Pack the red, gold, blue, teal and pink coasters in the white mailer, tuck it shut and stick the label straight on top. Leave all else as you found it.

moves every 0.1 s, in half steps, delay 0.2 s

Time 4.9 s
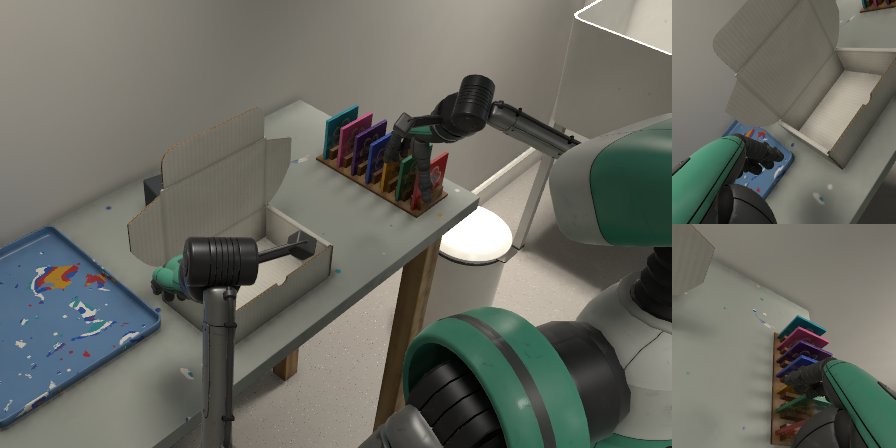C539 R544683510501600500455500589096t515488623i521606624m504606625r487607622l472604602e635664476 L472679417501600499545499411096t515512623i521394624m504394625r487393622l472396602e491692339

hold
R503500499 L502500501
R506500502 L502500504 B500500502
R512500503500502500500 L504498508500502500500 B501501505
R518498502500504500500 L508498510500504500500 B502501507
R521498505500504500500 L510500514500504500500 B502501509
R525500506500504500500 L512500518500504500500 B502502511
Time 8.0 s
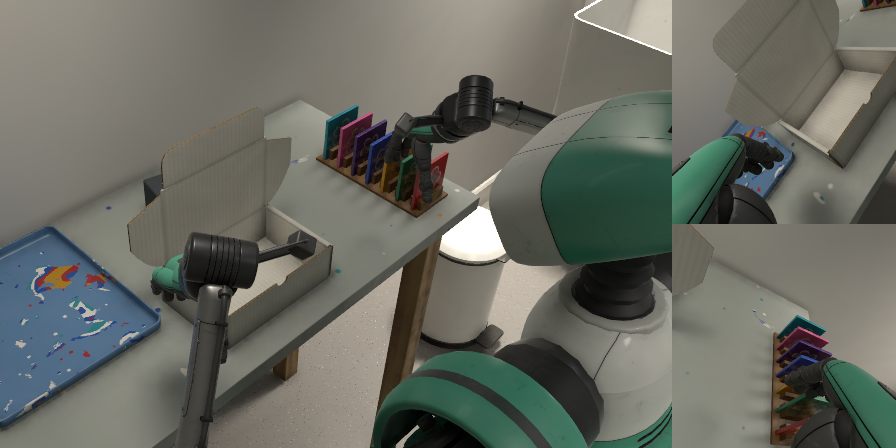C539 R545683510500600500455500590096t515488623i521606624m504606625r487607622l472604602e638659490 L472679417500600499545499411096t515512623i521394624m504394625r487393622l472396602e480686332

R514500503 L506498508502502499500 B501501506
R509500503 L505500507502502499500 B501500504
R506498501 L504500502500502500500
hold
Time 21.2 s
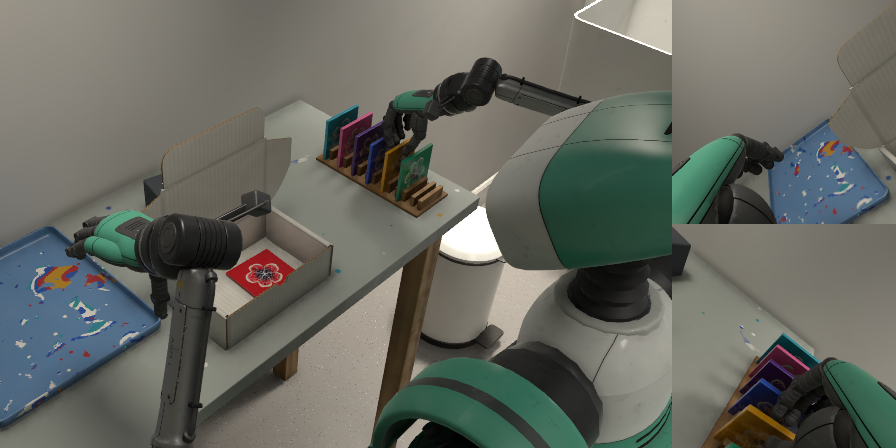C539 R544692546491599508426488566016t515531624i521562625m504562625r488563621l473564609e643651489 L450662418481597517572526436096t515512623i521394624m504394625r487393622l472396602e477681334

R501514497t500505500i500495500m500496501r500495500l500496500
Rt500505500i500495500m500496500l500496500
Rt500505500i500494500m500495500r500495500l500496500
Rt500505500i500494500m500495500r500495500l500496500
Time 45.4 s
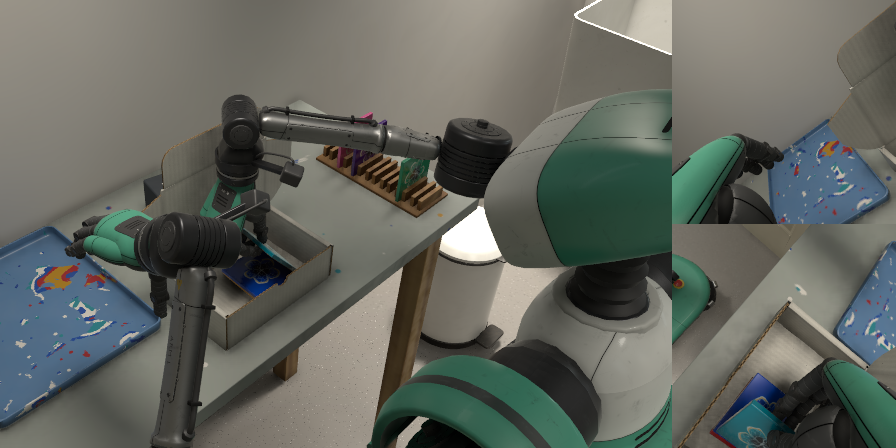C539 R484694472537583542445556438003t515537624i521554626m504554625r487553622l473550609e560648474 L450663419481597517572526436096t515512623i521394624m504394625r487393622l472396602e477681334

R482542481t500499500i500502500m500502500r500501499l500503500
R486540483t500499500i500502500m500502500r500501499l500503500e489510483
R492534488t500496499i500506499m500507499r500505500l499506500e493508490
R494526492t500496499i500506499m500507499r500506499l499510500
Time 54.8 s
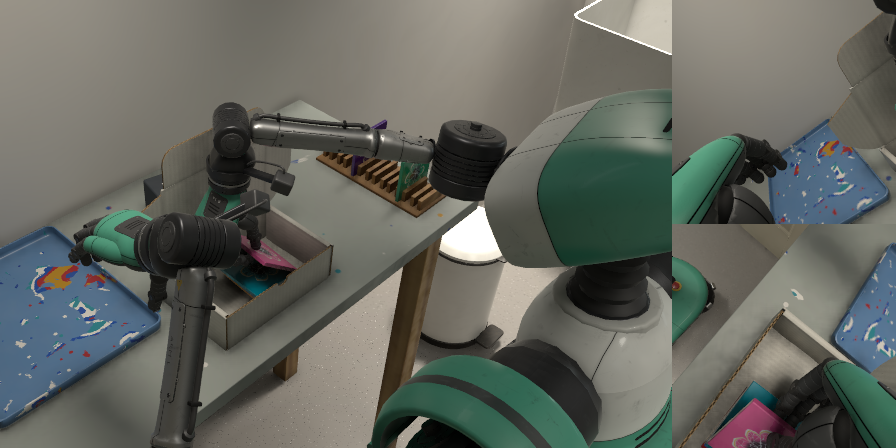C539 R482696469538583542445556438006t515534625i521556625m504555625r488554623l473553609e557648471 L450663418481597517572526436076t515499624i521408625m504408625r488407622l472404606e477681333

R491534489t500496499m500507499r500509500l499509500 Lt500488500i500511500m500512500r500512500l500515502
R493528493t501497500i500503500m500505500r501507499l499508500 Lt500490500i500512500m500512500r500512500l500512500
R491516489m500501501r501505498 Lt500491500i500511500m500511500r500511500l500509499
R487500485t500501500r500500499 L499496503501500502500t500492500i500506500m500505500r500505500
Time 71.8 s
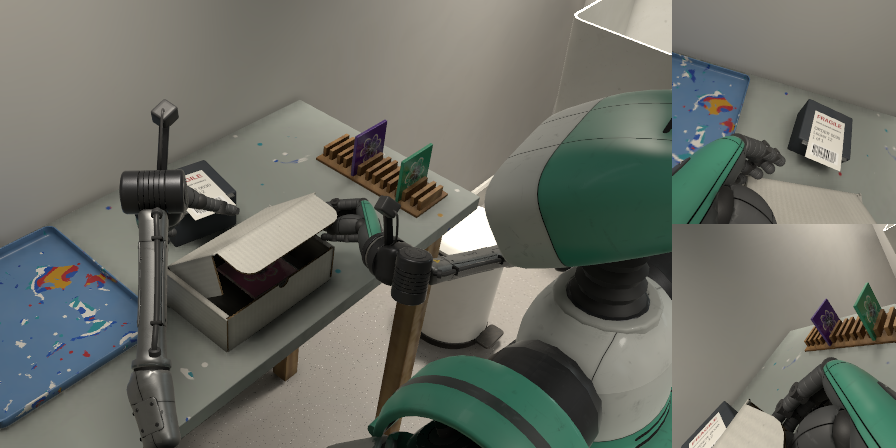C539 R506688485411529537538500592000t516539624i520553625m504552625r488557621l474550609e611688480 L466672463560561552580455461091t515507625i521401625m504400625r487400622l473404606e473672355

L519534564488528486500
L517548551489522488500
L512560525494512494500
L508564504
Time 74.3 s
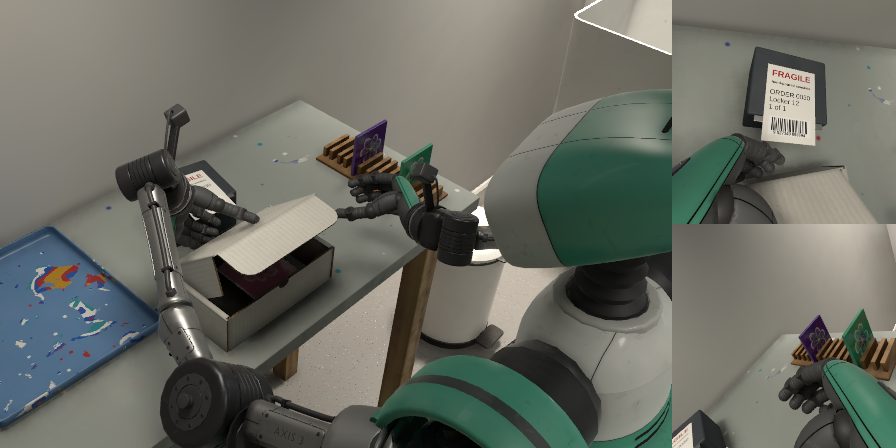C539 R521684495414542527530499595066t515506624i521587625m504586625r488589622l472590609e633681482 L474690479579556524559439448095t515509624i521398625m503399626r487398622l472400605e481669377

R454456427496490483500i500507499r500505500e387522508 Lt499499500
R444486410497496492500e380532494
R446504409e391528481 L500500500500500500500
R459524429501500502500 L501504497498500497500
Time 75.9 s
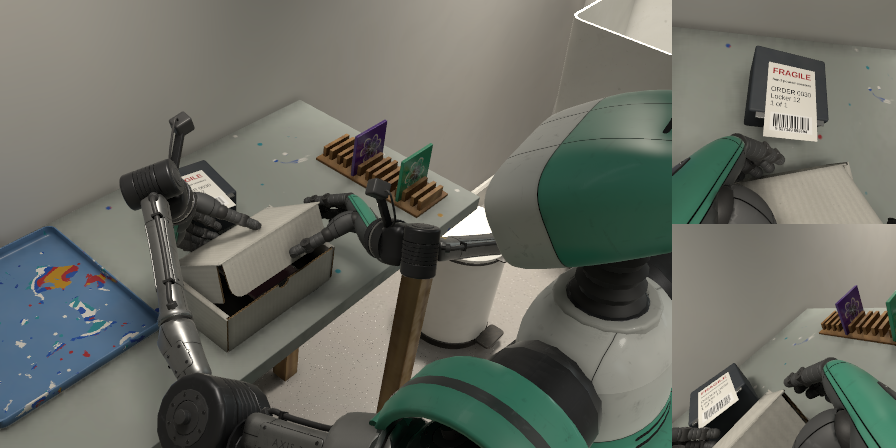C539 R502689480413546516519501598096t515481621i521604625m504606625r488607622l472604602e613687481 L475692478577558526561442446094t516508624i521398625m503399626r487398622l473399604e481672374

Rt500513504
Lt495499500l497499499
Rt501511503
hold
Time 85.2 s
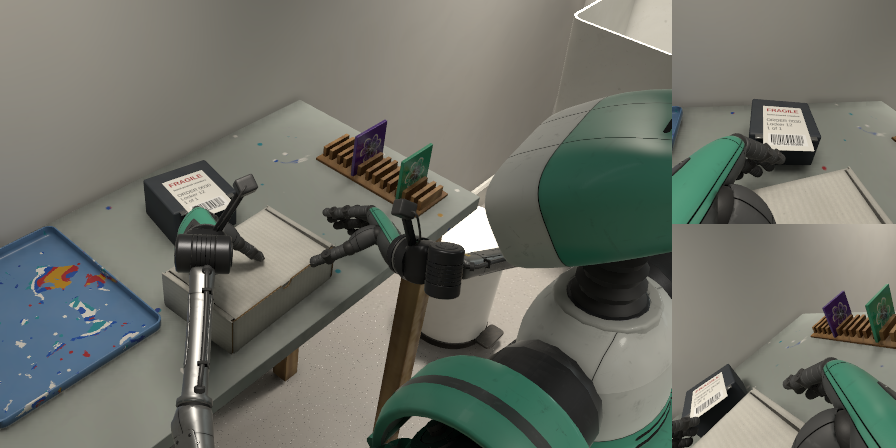C539 R510689476413546518518495598093t515493624i521599626m504604625r488604622l472602603e620687481 L475694476547571552575500434089t513503625i521400626m504398626r487398622l472398603e481685353

R459464511528492474500t500511500i501494499m500488500r500488500l500490503 L469478458487526523500t500491500i500509500m500512500r500512500l500507503
R451476513527492475500t500514500i500489500m500488500r500489500l500489502 L471486457487526523500t500488500i500510500m500512500r500512500l500512503
R447486514527492475500t500512500i500487500m500488500r500488500l500488500 L471488457487526523500t500489500i500512500m500512500r500512500l500515502
R446490512527490475500t500503500i500488500m500489500r500489500l500490499 L472486458485526524500t500491500i500511500m500512500r500512500l500513500
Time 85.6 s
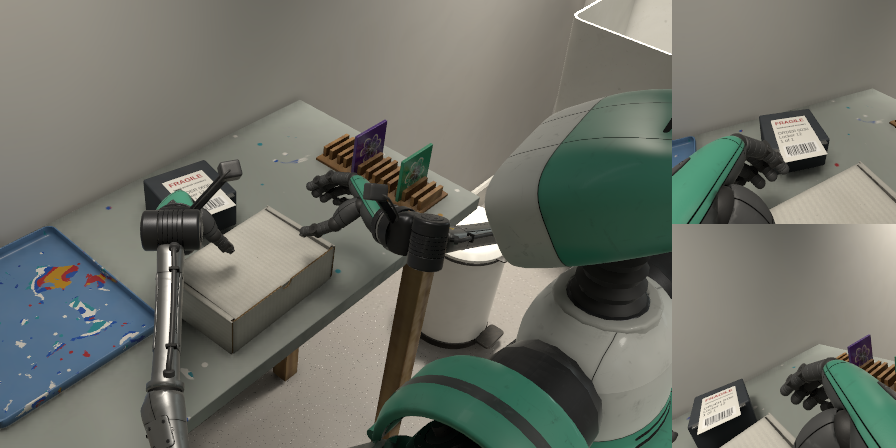C539 R504679479421557524509473596065t515509625i521590625m504588626r488588622l472590609e609682485 L467687468542582539563504422061t515490625i521414625m504414625r487415622l472406607e475677350

R445492511527490475500t500502500i500495500m500495500r500495500l500497500 L472486458485526524500t500491500i500512500m500512500r500512500l500511500
R443494512527492475500t500502500i500495500m500496500r500496500l500497500e449474503 L474488457487526523500t500490500i500513500m500512500r500512500l500511500e486468486
R443494512527492475500t500504499i500498499m500499499e449472503 L474488457487526523500t500489500i500514500m500512500r500512500l500512500
R445494511527492475500t500501500i500498500m500498500l500499500 L473486456485526524500t500498499i500503499m500501499r500505500l500509500
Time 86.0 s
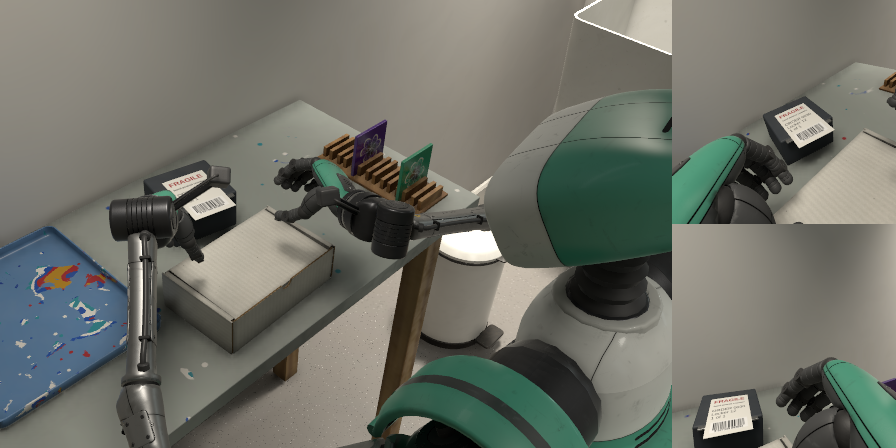C539 R492677482431566531496454589042t515518625i521575625m504575626r488575622l472577609e598679485 L461684458533592523546506411033t515477625i521428626m504429625r487430622l472424609e472671347

R446496512527492475500t500504499i500498500m500498500l500499500 L474490457484526523500t501491497i499505498m500503499r500504500l500508500
R447498514527492475500t500510498i500495499m500497499 L474488457486526522500t500496500i500503500m500504500l500504500
R450504515527492475500t500499500i500500501m500501500 L474488457487526523500t500498501m500504501l500503500
R455520516527490475500i500502501m500501501 L474488457485526524500t500499501m500503500
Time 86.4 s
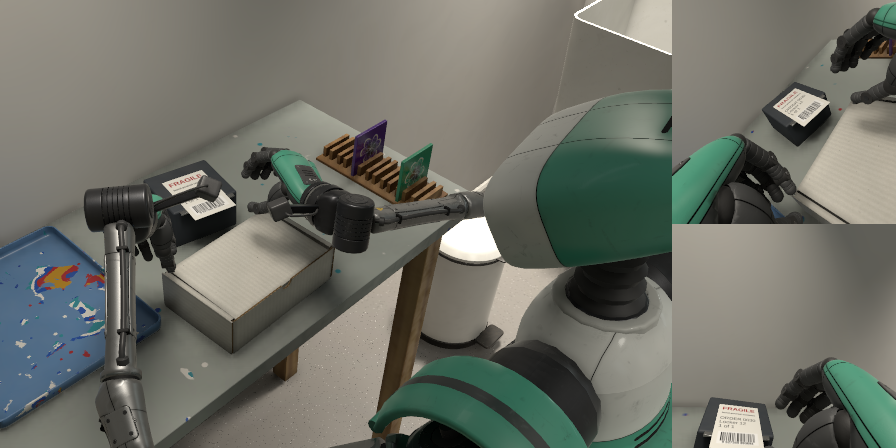C539 R480677485443571541481440578036t515522624i521573625m504572625r488573622l472576609e588673485 L455682448519598508527502404015t515468624i521439625m504437625r487440622l472437609e469666344

R463534517527490475500e478486496 L475488459487524523500t500494498i500504499m500502499
R476542518523494480500e486490497 L478490464489520519500t500499500i500501500m500501500
R484540516517496486500m500500499 L484492472491516516500
R493526507509496492500 L492496484494510509500
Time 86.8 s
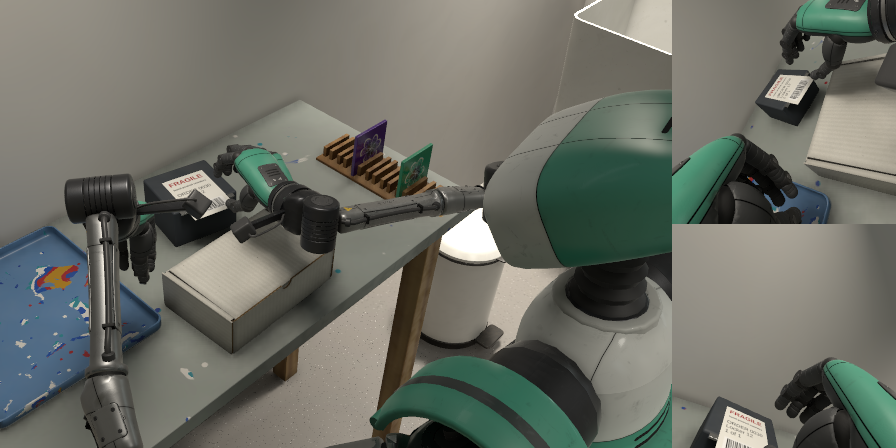C539 R471681489454572552464431563036t515522624i521572626m504573626r488573622l473575609e581670484 L448680439502600496508496400006t515463624i521443625m504442625r487442622l472440609e468661342

hold
hold
R501500502500500500500
hold
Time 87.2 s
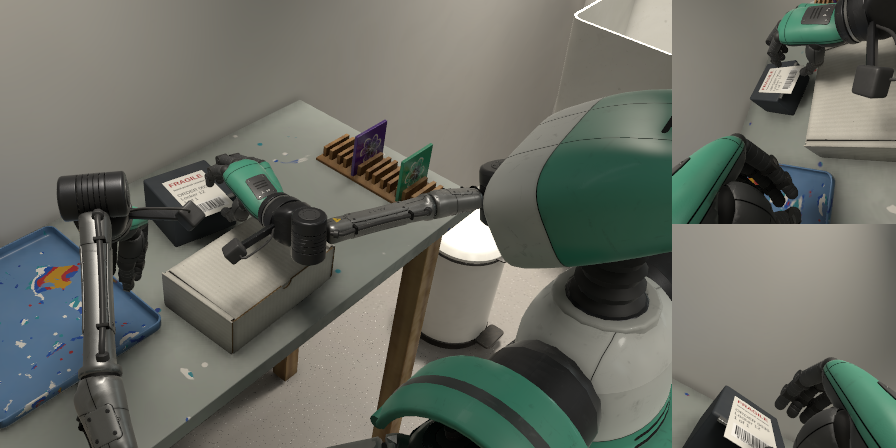C539 R469686492457571556457429556037t515521624i521573626m504573625r488573622l473575609e580669483 L445679434494599492501492400007t515464624i521443626m504442625r487442622l472440609e468660340

R496508505
R492516510
R490524517
R486528519
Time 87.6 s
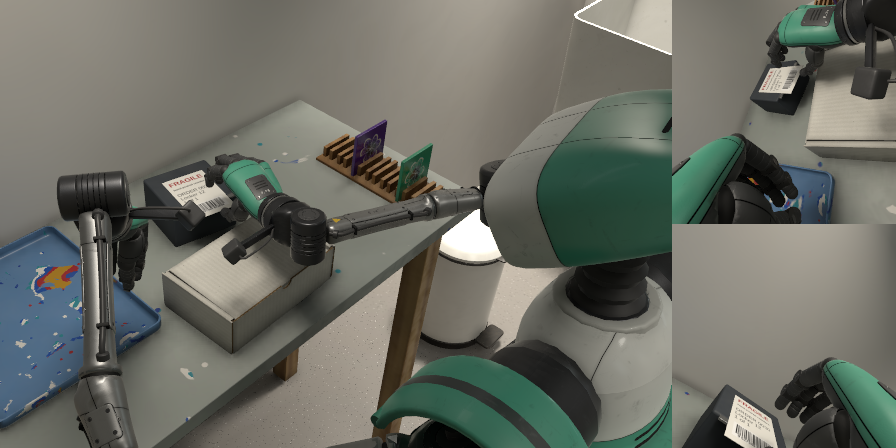C539 R468687492458571557457429556037t515521624i521573626m504573625r488573622l473575609e580670483 L446679435495599491501492400007t515464625i521443626m504442625r487442622l472440609e468660340

R486528519
R488524518
R490518514
R492514510
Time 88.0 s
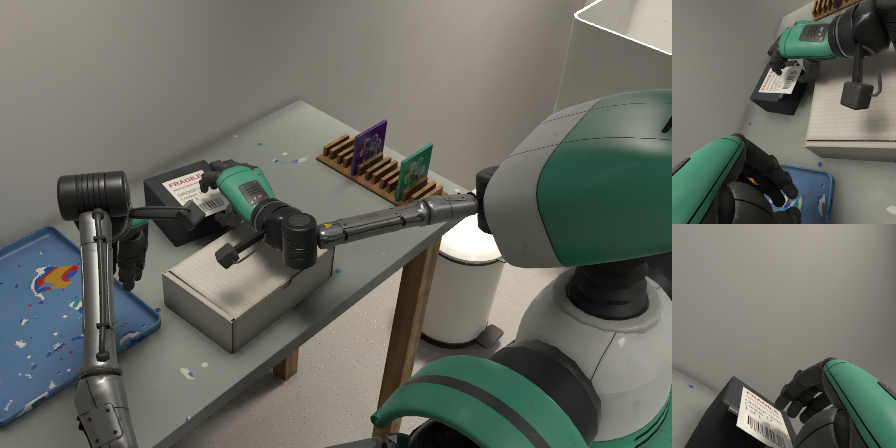C539 R466693497458571556457429556037t515521624i521573626m504573625r488573622l473575609e579671482 L445679435495599491501492400007t515464625i521443626m504442625r487442622l472440609e468660340

R496508505
hold
hold
hold
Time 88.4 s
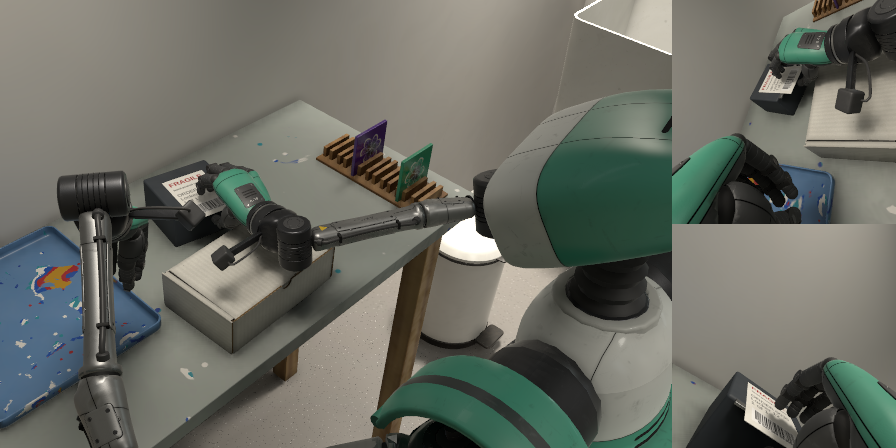C539 R464696498458571556457429556037t515521624i521573626m504573625r488573622l473575609e578672481 L446679435495599491501492400007t515464625i521443626m504442625r487442622l472440609e468660340

Rt500505500i500493499m500496500r500495500l500495500
hold
Ri500494500m500496500r500494500l500495500
Rt500504500i500496500m500496500r500494500l500495500
Ri500496500m500496500r500494500l500495500
Rt500504500i500495500m500496500r500494500l500495500
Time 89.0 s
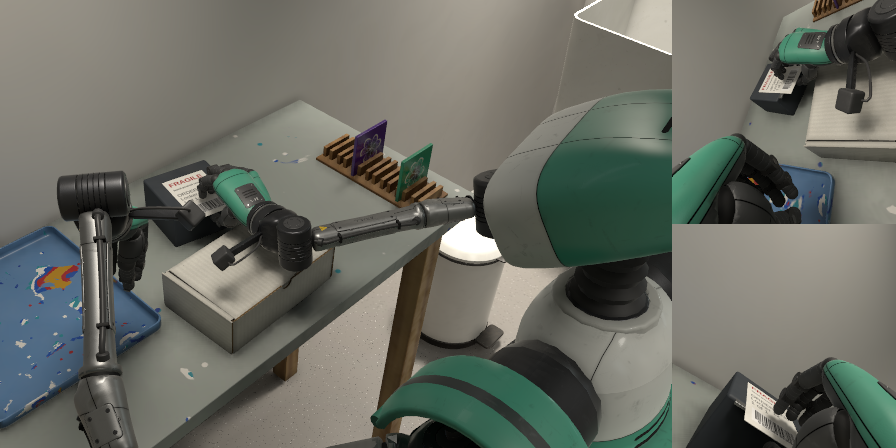C539 R464696498457571556457429556027t515525624i521566625m504569625r488568622l473570609e578672481 L446679435495599491501492400007t515464625i521443626m504442625r487442622l472440609e468660340

Rt499504500i500496500m500496500r500494500l500495500
Rt499504500i500495500m500496500r500494500l500495500
Rt500504500i500495500m500496500r500494500l500495500
Rt500504500i500495500m500496500r500494500l500495500
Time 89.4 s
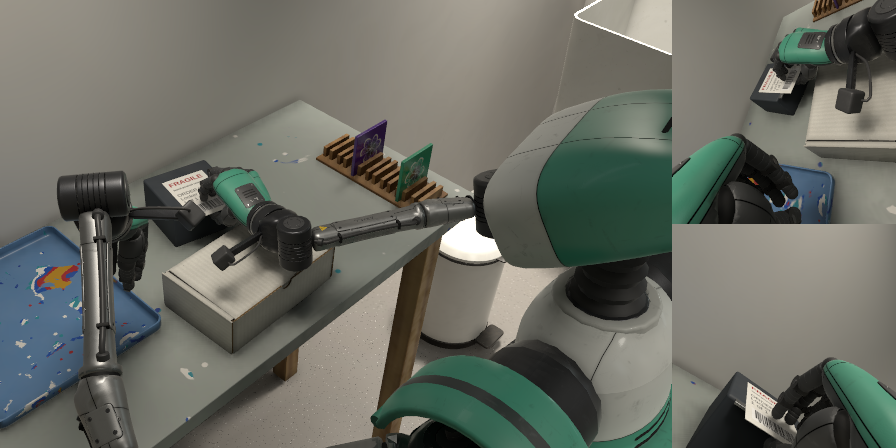C539 R464696498457571556457429556018t515530624i521561625m504564625r488560622l473563609e578672481 L446679435495599491501492400007t515464625i521443626m504442625r487442622l472440609e468660340

Rt500504500i500495500m500496500r500494500l500495500
Rt500504500i500497500m500496500l500495500
Rt500499500i500500499m500496500r500499499l500496500
Rt500499500m500496500
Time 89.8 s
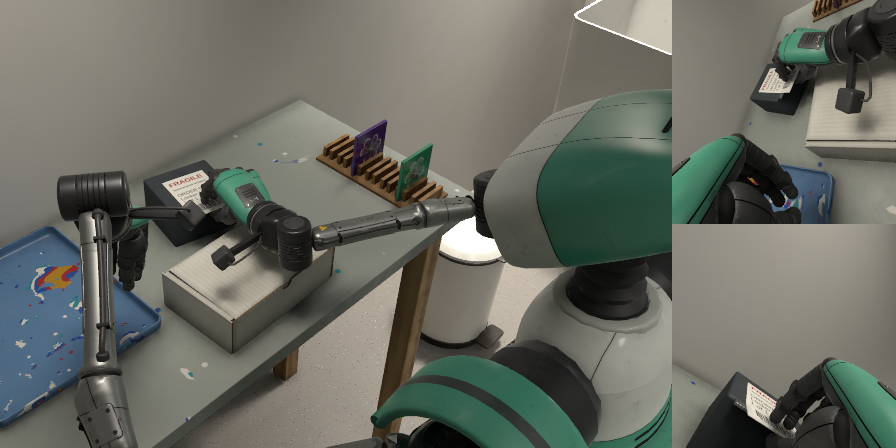C539 R464696498457571556457429556008t515534624i521556626m504559625r488553622l473557609e578672481 L446679435495599491501492400007t515464625i521443626m504442625r487442622l472440609e468660340

Rm500495500
Rt500505499i500498500m500500499l500499500
Rt501510498i499496500m500499499
Ri499496499
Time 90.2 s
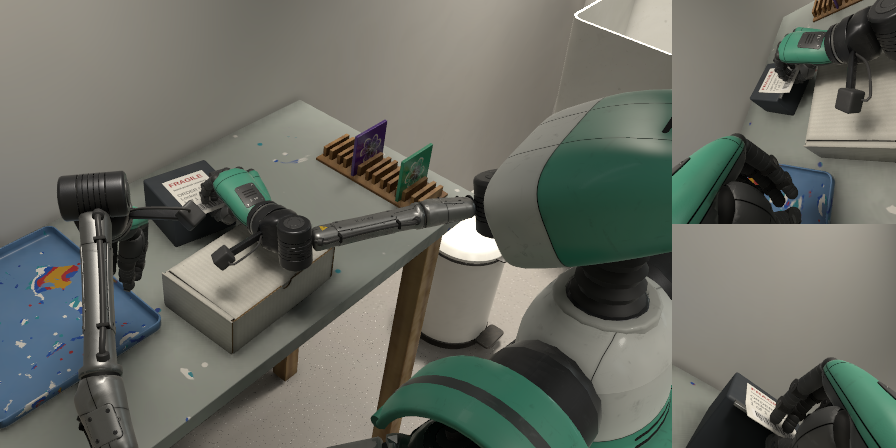C539 R464695498457571557457429556008t515533625i521556625m504555626r488552621l473553609e578672481 L446679435495599492501492400007t515464625i521443626m504442625r487442622l472440609e468660340

R499498503t501508498i500495498m500497499r500499499l500499500
R496490505i500494498r500498499
R496482508t501506498i500493498m500496499l500499500
R494474509t501507498e493484504
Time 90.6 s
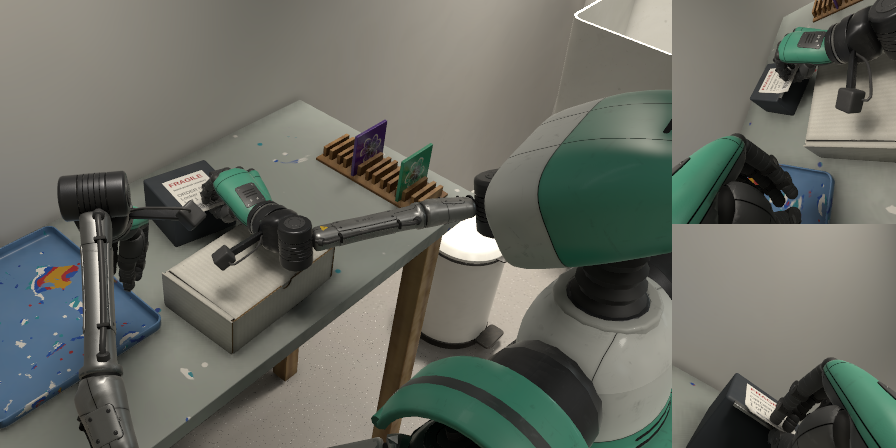C539 R464695498457570557457429556002t515538624i521555626m504556625r487553622l473552609e578672481 L446679434495599492501492400007t515464625i521443626m504442625r487442622l472440609e468660340

R496466508t501507498i499494498r501498499l500499500e494480506
R498454504i499494498m501497499r501500500e498480508
R502444496501498502500t500507498r500501500l500499500e505480511
R510430486501494502500i500494498e510476515
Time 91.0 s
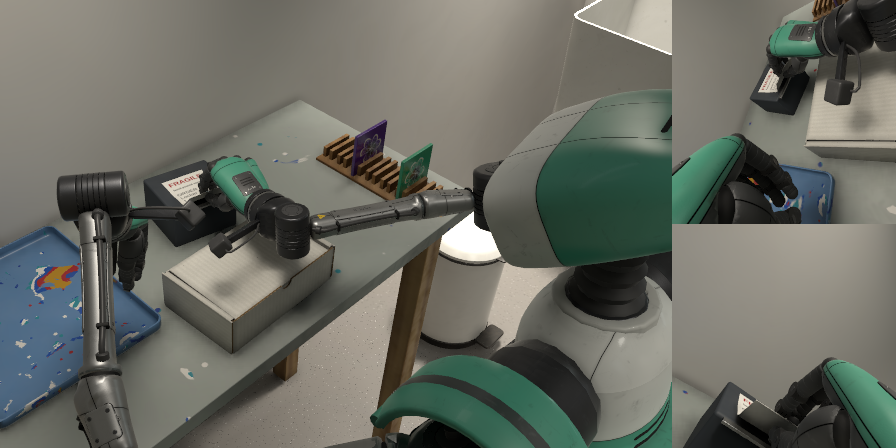C539 R463690500458571557457429556000t515540623i521552625m504553625r488551621l473551609e577669482 L445679435495599491501492400007t515464625i521443626m504442625r487442622l472440609e468660340

R521430474504492502500e519478518
R531436460505490504500e526484521
R541456443505486504500l500499500e532494519
R550478428506484506500e537502516
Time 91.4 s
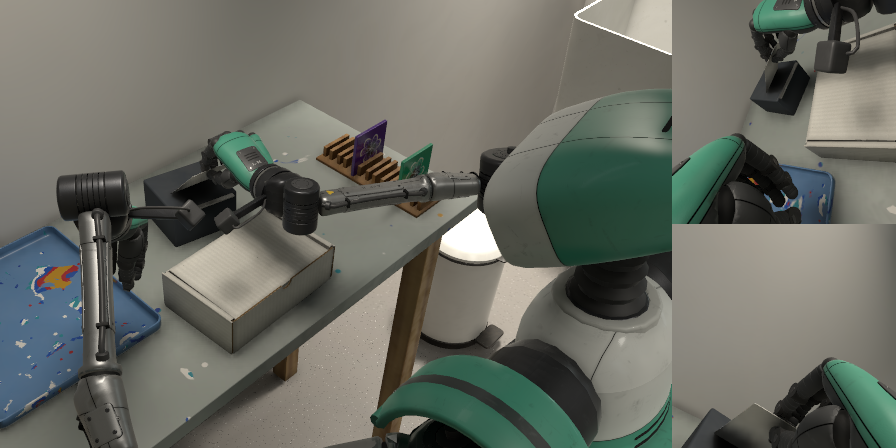C539 R465677497455569556456428554000t515540624i521551625m505553625r488552621l473550609e579665485 L445679435495600492501492400007t515464625i521443626m504442625r487442622l472440609e468660340

R555494417508484504500e538508513
R557502413508482504500e534512508
R551504422505484504500e529512507
R543504438505488504500e521510503
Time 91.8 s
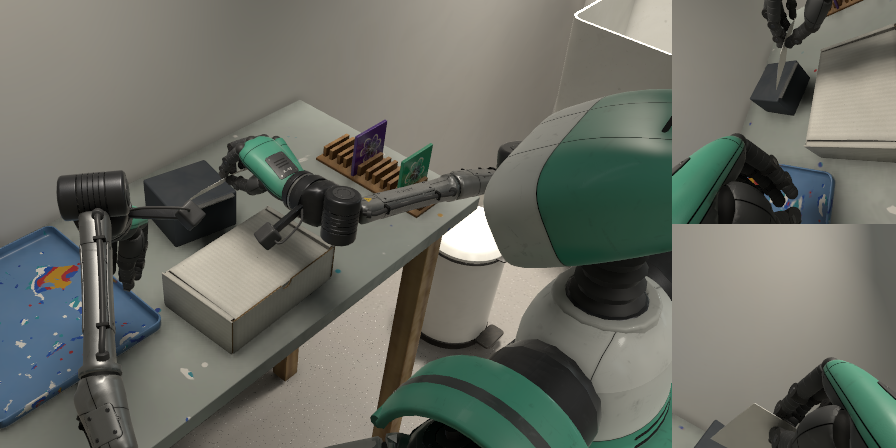C539 R475671483446565554453424546000t515540624i521551625m505553625r488552621l473549609e587665488 L445679435495600492501492400007t515464625i521443626m504442625r487442622l472440609e468660340

R527504458502492503500e513508501
R513502479
hold
R500500500
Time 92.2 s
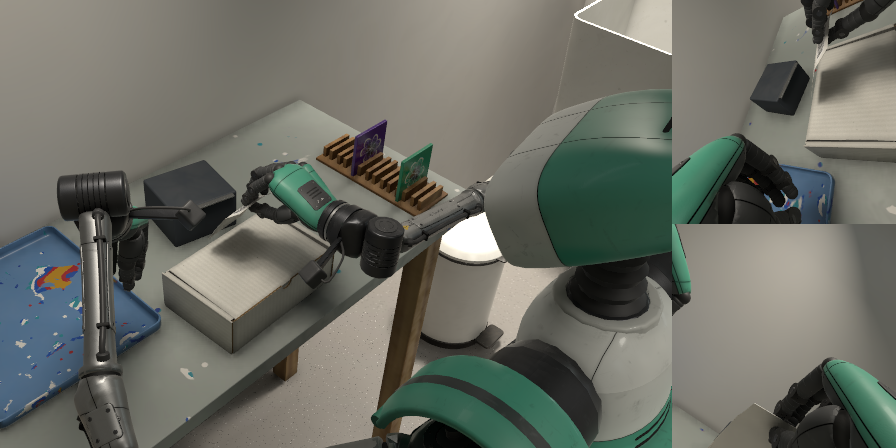C539 R483671469439561551452421538000t515540624i521551625m505553625r488552621l473549609e591667489 L446679435495600492501492400007t515464625i521443626m504442625r487442622l472440609e468660340

hold
R500506500 L508502512
R500518500 L518508534
R504532499502502499500 L530514559
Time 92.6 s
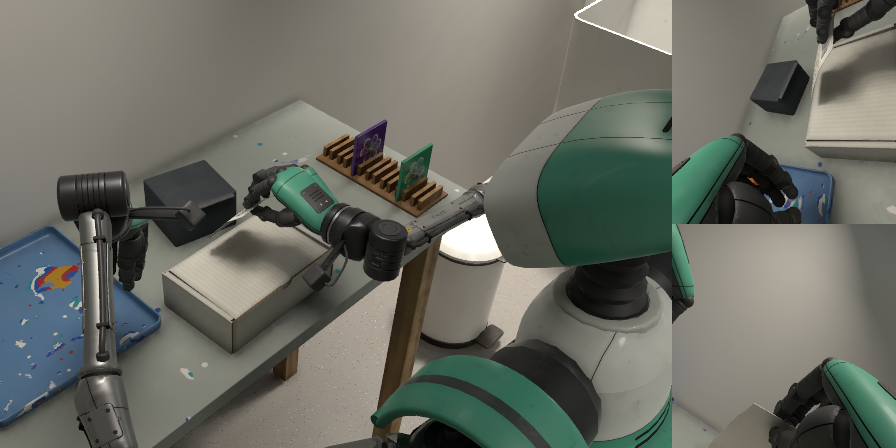C539 R484671468439562550452421538000t515540624i521551625m505553625r488552621l473549609e592667489 L445679435495599491501492400007t515464625i521443626m504442625r487442622l472440609e468660340

R509542496i499493497 L540520581
R515546490501502502500 L547524591
R522544483502502503500e508518494 L549524595
R525542481502500503500 L552522592
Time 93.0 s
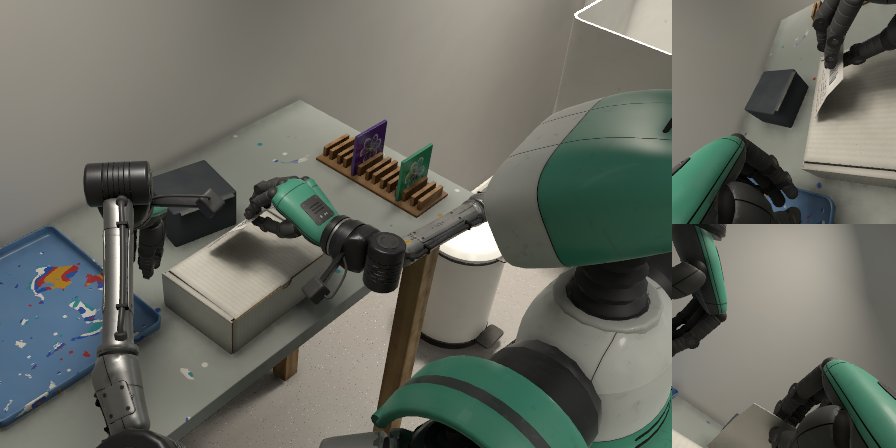C539 R485677468440561551452421538000t515540624i521551625m505553625r488552621l473549609e592670488 L451682446495599491501491400007t515464625i521443626m504442625r487442622l472440609e469661350

R522542483502500503500 L558520586
R517540486 L560518575e521496560
R512536489 L556514559
R507524493 L539508536
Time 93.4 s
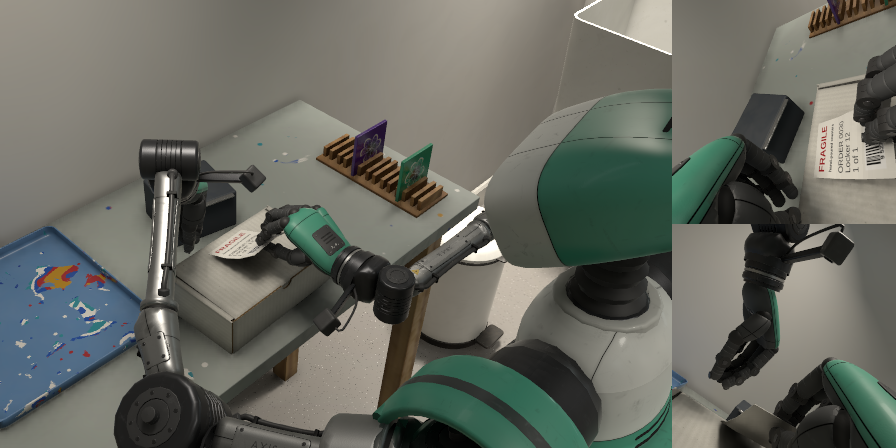C539 R489687465439559552454419537000t515540624i521551625m505553625r488552621l473549609e595674487 L462687465495599491501491400007t515464625i521443626m504442625r487442622l472440609e473662366

R502510496
L503500501
hold
hold
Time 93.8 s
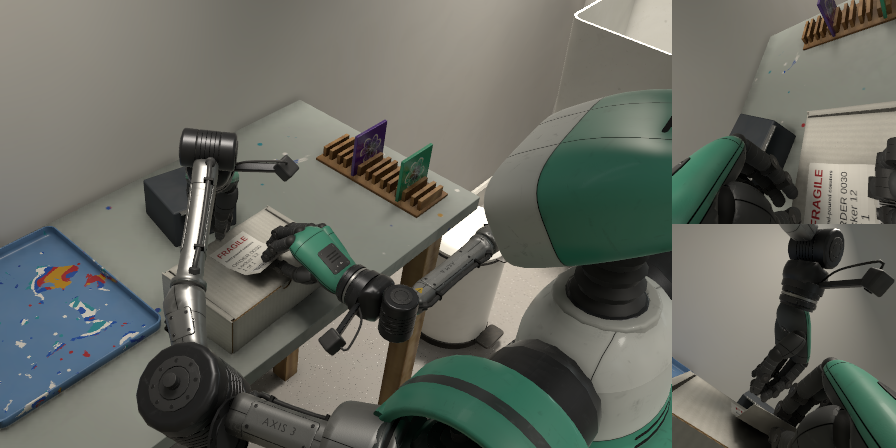C539 R491692463439559553454419537000t515540624i521551625m505553625r488552621l473549609e595677486 L471689474494599491501491400007t515464625i521443626m504442625r487442622l472440609e476661373

R499500498500502500500
R499500496500506500500
R498498494500508500500 L500498500
R496498493500508500500
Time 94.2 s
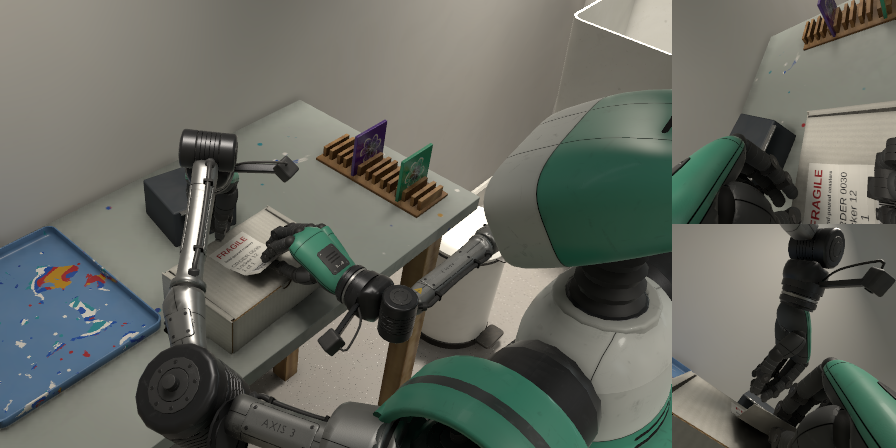C539 R491692463439559553454419537000t515540624i521551625m505553625r488552621l473549609e595677486 L471689474494599491501492400007t515464625i521443626m504442625r487442622l472440609e476661373

hold
hold
hold
L512510492
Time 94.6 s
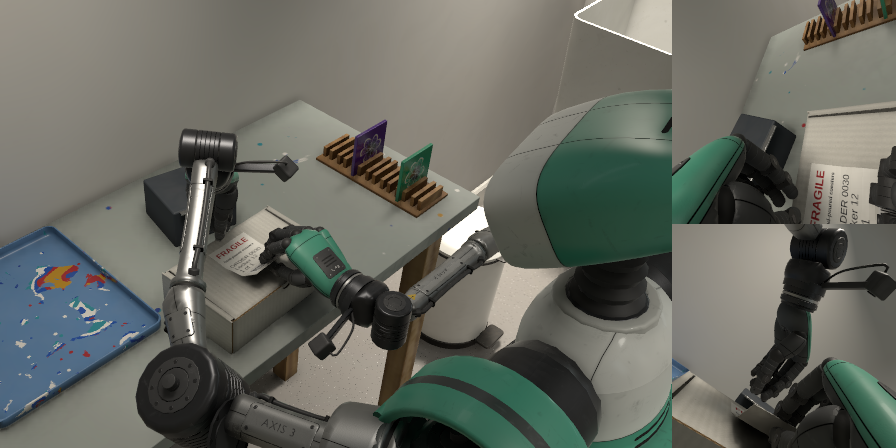C539 R490692462442559556456419540000t515540624i521551625m505553625r488552621l473549609e592679484 L471689474495599492501492400007t515464625i521443626m504442625r487442622l472440609e476661373

L519522485499500498500
L513528487
L504524495
L502522499
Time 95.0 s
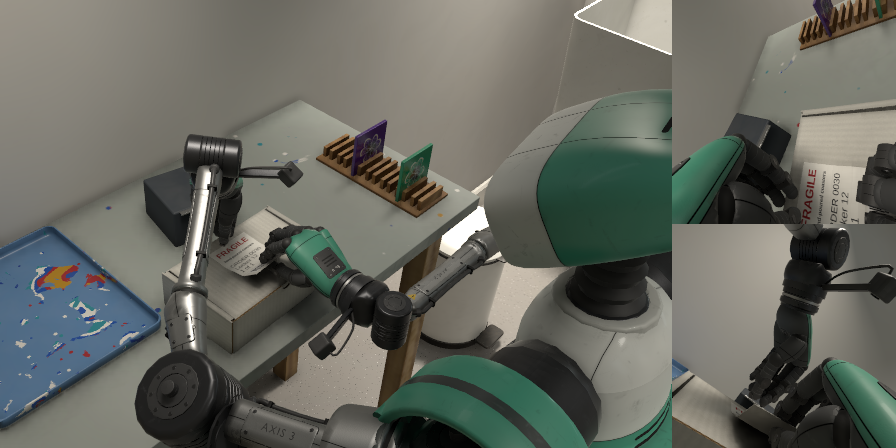C539 R490692462442559556456419540000t515540624i521551625m505553625r488552621l473549609e592679484 L473692473495599491501491400007t515464625i521443626m504442625r487442622l472440609e476663372

L500518500
L500510500
Li500498500
hold
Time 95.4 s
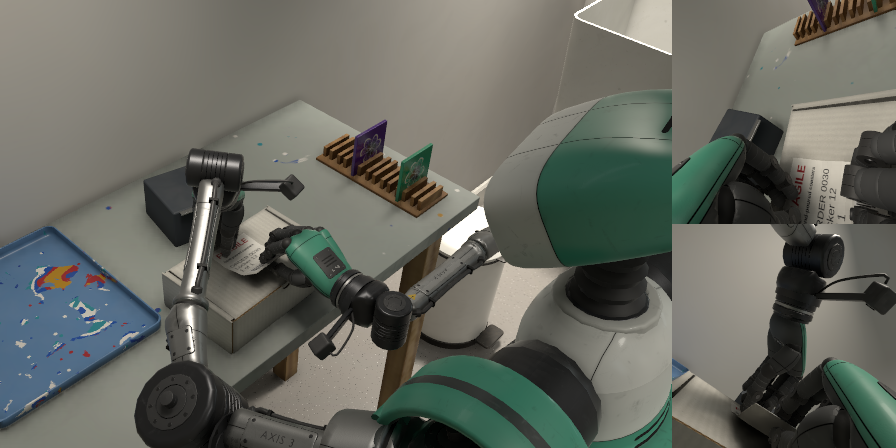C539 R490692462442559556456419540000t515540624i521551625m505552625r488552621l473549609e592678484 L473696472495600492501492400006t515464625i521444625m504442625r487442622l472440609e476665371

Li500497501
Rt500505498i500495498m500499499
Rt500502500i500498500m500499500
Rt500499500i500501500m500501500l500501500 L499508498i500496501
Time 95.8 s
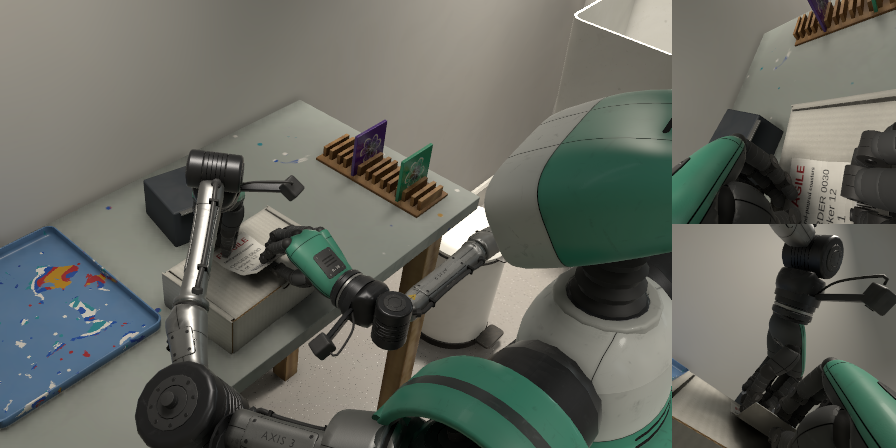C539 R490692462442559556456419540000t515540624i521551625m505552625r488552621l473549609e592679484 L473696472495600492501492400006t515464625i521444625m504442625r487442622l472440609e476665371

Rt500499500i500501500m500502500r500502500l500502500
R500500500t500498500i500502500m500503500r500503500l500503500
Rt500497500i500503500m500503500r500503500l500503500 Li500495502
Rt500494500i500508500m500506500r500507500l500505500
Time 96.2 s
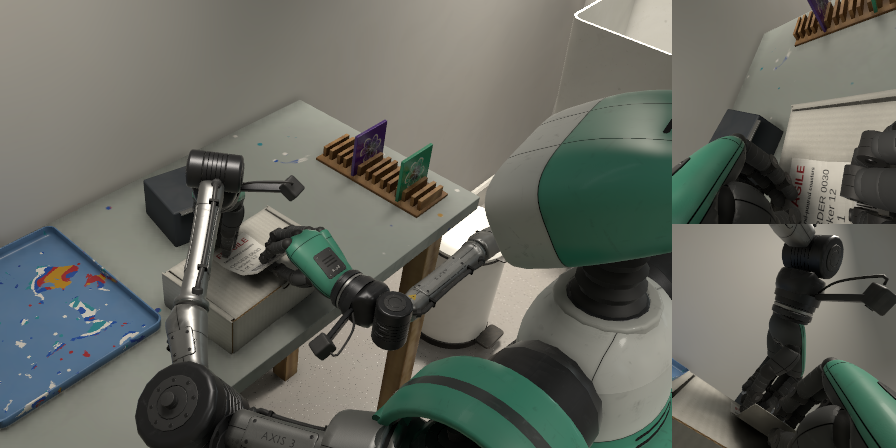C539 R491692462442559556456419540000t515539624i521552625m505553625r488552621l473550609e592679484 L473696472495600492501492400006t515464625i521444625m504442625r487442622l472440609e476665371

Rt500489500i500511500m500509500r500510501l499512500
Rt500489500l500510500
Rt500491500l500507500 Li500494502
Rt500494499r500502500l500505500
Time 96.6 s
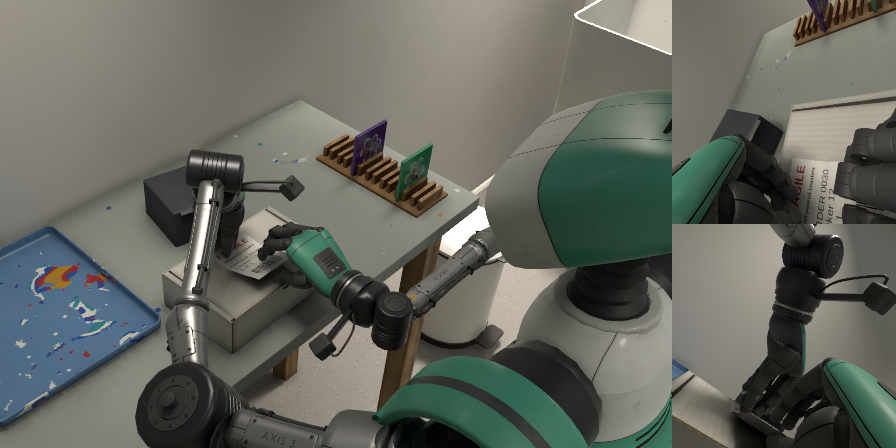C539 R490692462442559556456419540013t515532624i521560625m505560625r488560621l473557609e592679484 L473696472495600492501492400006t515464625i521444625m504442625r487442622l472440609e476665371

Rt500496500 Li500493502
R502498496 Li501492502
R509498492t499499500
R516496484t499500500e500498500
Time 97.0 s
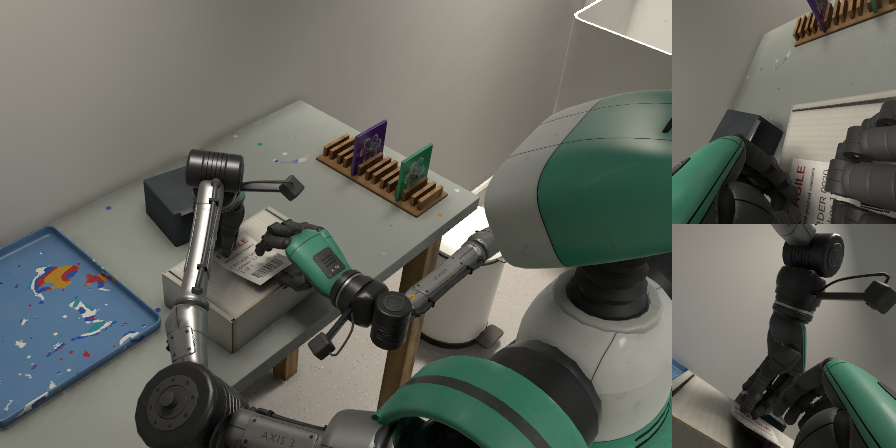C539 R490692462442559556456419539025t515524624i521564625m505564625r488565621l473566609e592679484 L473696472495600492501492400006t515464625i521445625m504442625r487442622l472440609e476665371

R526496478e503498501 Li500491502
R532496476t500504500e508502502
R544502473500494500500t500505500e522504504
R553508472498490501500e534504508
